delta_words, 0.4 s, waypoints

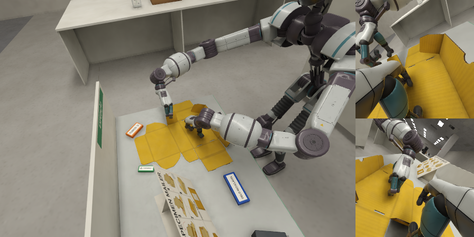R -119 832 855, 4 98 -21, 22 -21 -95, 30, tips 24 23 134, 24 93 135, 8 55 93. L 24 901 766, -1 100 1, 63 1 -77, 37, tips 27 -17 133, 24 -94 135, 8 -54 93. Base. Camera 904, -6 71 70, 100 8 0

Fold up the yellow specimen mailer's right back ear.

R right 18 down 9 near 55 tipaway 2 open 1t500499502m500500500 L right 1 down 21 near 1 tipnear 1 tipright 1 open 9t502504500i498491504m500500500 B500500501
